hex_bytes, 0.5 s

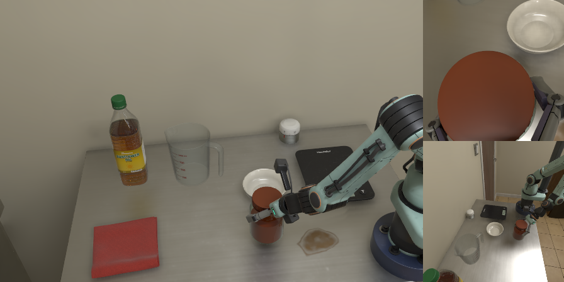R 83 784 718, -38 73 57, 83 0 55, 78. Camera 1765, -3 62 78, 100 5 0

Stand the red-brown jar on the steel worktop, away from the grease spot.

7AA6D39738F97FF6F64E0
